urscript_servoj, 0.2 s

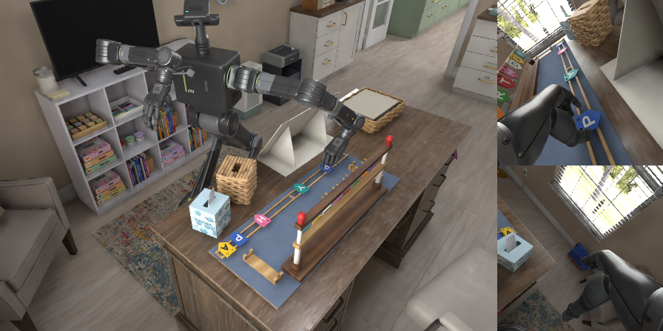R joints 120 7 -86 97 -99 94 -91, 429 76 1149, 0 0 -100, 100 0 0, 96, tips 15 -12 123, 21 106 124, 4 106 125, -13 107 122, -28 104 102. L joints 122 69 104 84 76 89 18, 12 621 835, -4 -13 -99, -95 30 0, 30, tips 15 -16 124, 15 -79 125, 6 -44 74, -10 -40 66, -21 -39 59. Torso joints 282. Base. Camera 1325 866 1838, -70 -35 -62, -43 90 -1
servoj([2.0914, 0.1228, -1.5082, 1.6907, -1.7338, 1.6323, -1.5858]) # right
rq_move(0) # right
set_thumb([0.015, -0.012, 0.123]) # right
set_index([0.021, 0.106, 0.124]) # right
set_middle([0.004, 0.106, 0.125]) # right
set_ring([-0.013, 0.107, 0.122]) # right
set_little([-0.028, 0.104, 0.102]) # right
servoj([2.1219, 1.2093, 1.8084, 1.4597, 1.3332, 1.5541, 0.3210]) # left
rq_move(174) # left
set_thumb([0.015, -0.016, 0.124]) # left
set_index([0.015, -0.079, 0.125]) # left
set_middle([0.006, -0.044, 0.074]) # left
set_ring([-0.010, -0.040, 0.066]) # left
set_little([-0.021, -0.039, 0.059]) # left
set_torso([0.282])
set_base([0.000, 0.000, 0.0000])

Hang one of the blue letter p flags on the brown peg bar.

servoj([2.1212, 1.2385, 1.8486, 1.4379, 1.3211, 1.5156, 0.3241]) # left
set_index([0.015, -0.078, 0.125]) # left
set_middle([0.007, -0.044, 0.075]) # left
set_base([0.000, 0.000, -0.0002])
